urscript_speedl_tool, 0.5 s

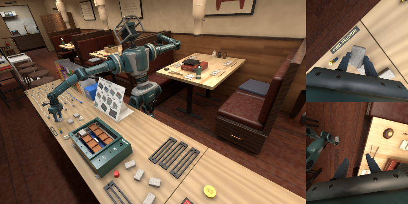R 47 535 1985, 0 100 1, 34 0 94, 52. L -880 738 1009, -13 98 -15, 12 17 98, 40. Base. Camera 814, -5 54 84, 100 9 0

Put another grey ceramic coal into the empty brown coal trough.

speedl(in_tool([0.000, 0.000, 0.000, 0.00, 0.00, 0.00]), a=5) # right
rq_move(134) # right
speedl(in_tool([-0.111, 0.003, -0.078, 0.19, -0.31, -1.77]), a=5) # left
rq_move(182) # left
set_base([0.000, 0.000, 0.000])
